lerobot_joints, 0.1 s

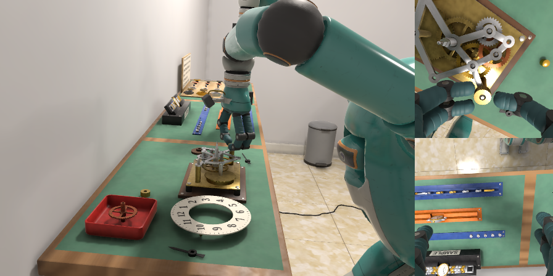R joints 150 98 -89 107 -61 110 134, 416 -338 213, 0 0 -100, 0 100 0, 126, tips 0 -75 146, 12 74 147, -12 74 147. L joints 140 53 -92 109 -67 79 21, 439 34 67, 0 -1 -100, 48 -88 1, 20, tips 0 19 129, 12 -18 131, -12 -18 130. Torso joints 359. Base. Camera 445 903 355, 6 -95 -30, -100 -8 5
{"right_j1.pos": 150.4, "right_j2.pos": 98.1, "right_j3.pos": -89.0, "right_j4.pos": 107.1, "right_j5.pos": -61.1, "right_j6.pos": 109.8, "right_j7.pos": 134.1, "right_grip.pos": 100, "right_thumb_x.pos": 0.0, "right_thumb_y.pos": -74.9, "right_thumb_z.pos": 145.6, "right_index_x.pos": 11.5, "right_index_y.pos": 73.6, "right_index_z.pos": 146.7, "right_middle_x.pos": -11.5, "right_middle_y.pos": 73.6, "right_middle_z.pos": 146.7, "left_j1.pos": 140.0, "left_j2.pos": 52.6, "left_j3.pos": -91.6, "left_j4.pos": 108.6, "left_j5.pos": -66.8, "left_j6.pos": 79.2, "left_j7.pos": 20.7, "left_grip.pos": 16, "left_thumb_x.pos": 0.0, "left_thumb_y.pos": 19.4, "left_thumb_z.pos": 129.2, "left_index_x.pos": 11.5, "left_index_y.pos": -17.9, "left_index_z.pos": 130.6, "left_middle_x.pos": -11.5, "left_middle_y.pos": -17.9, "left_middle_z.pos": 130.3, "t1.pos": 359.4, "forward.pos": 0.0, "left.pos": 0.0, "turn_left.pos": 0.0}

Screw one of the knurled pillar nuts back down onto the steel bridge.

{"right_j1.pos": 150.3, "right_j2.pos": 98.2, "right_j3.pos": -89.1, "right_j4.pos": 107.2, "right_j5.pos": -61.2, "right_j6.pos": 109.7, "right_j7.pos": 134.1, "right_grip.pos": 100, "right_thumb_x.pos": 0.0, "right_thumb_y.pos": -74.9, "right_thumb_z.pos": 145.6, "right_index_x.pos": 11.5, "right_index_y.pos": 73.6, "right_index_z.pos": 146.8, "right_middle_x.pos": -11.5, "right_middle_y.pos": 73.6, "right_middle_z.pos": 146.8, "left_j1.pos": 143.0, "left_j2.pos": 52.4, "left_j3.pos": -95.8, "left_j4.pos": 108.3, "left_j5.pos": -64.6, "left_j6.pos": 76.6, "left_j7.pos": 46.5, "left_grip.pos": 16, "left_thumb_x.pos": 0.0, "left_thumb_y.pos": 19.0, "left_thumb_z.pos": 129.2, "left_index_x.pos": 11.5, "left_index_y.pos": -17.8, "left_index_z.pos": 130.5, "left_middle_x.pos": -11.5, "left_middle_y.pos": -17.8, "left_middle_z.pos": 131.1, "t1.pos": 360.2, "forward.pos": -0.1, "left.pos": -0.1, "turn_left.pos": 0.0}
